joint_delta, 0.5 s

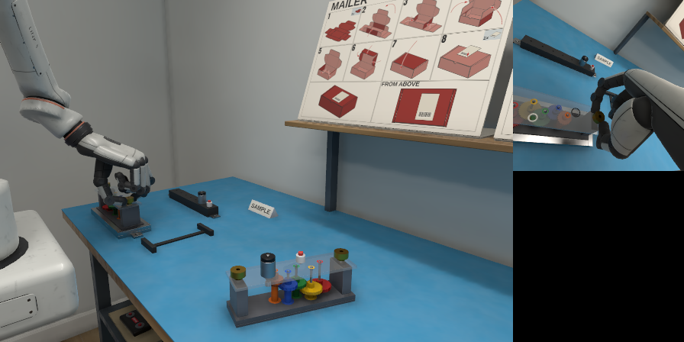R joints -59 12 137 -80 52 121, 393 275 73, 6 -2 -100, 94 -35 7, 0, tips 10 52 154, 39 79 156, 9 62 99, -14 58 89, -31 58 80. Torso joints 528. Base. Camera 93 -605 361, 61 76 -23, 78 -62 -1

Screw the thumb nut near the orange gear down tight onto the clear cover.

R500500500500500499500t512502497i492497497m500500500r500500500l501500500 B500500500
